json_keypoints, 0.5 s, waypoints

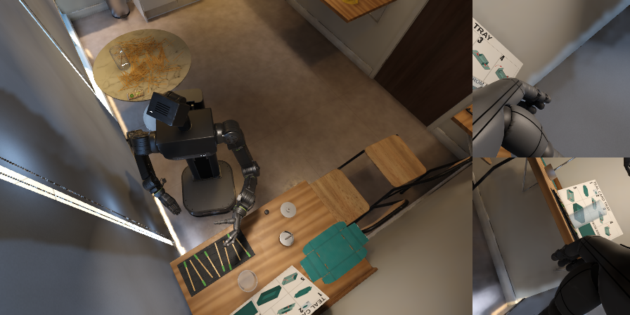R 301 -173 797, 45 4 -89, 56 77 32, 81, tips 13 -10 103, 18 89 104, 3 90 105, -11 90 102, -24 88 86. L 532 99 1136, 30 -95 10, -95 -31 -5, 81, tips 13 10 103, 18 -89 104, 3 -89 105, -11 -90 102, -24 -88 86. Base. Camera 685 148 2205, -42 6 -91, 15 99 0
{"right": {"points": [247.5, -178.1, 903.8, 273.1, -211.2, 780.6, 329.4, -134.2, 812.7], "thumb": [12.6, -10.4, 103.3], "index": [17.7, 89.0, 104.3], "middle": [3.3, 89.6, 105.3], "ring": [-10.5, 89.9, 102.2], "little": [-23.6, 87.9, 85.7]}, "left": {"points": [496.0, 212.7, 1124.3, 484.4, 83.5, 1133.4, 580.0, 114.4, 1138.2], "thumb": [12.6, 10.3, 103.3], "index": [17.8, -89.0, 104.3], "middle": [3.3, -89.5, 105.3], "ring": [-10.6, -90.1, 102.1], "little": [-23.6, -87.9, 85.7]}, "base": [0.0, 0.0, 0.000]}

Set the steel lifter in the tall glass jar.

{"right": {"points": [246.9, -176.4, 904.4, 272.6, -209.8, 781.3, 328.8, -132.7, 813.2]}, "left": {"points": [495.2, 214.9, 1124.2, 483.6, 85.6, 1133.5, 579.2, 116.5, 1138.5]}, "base": [5.7, -23.1, -0.015]}
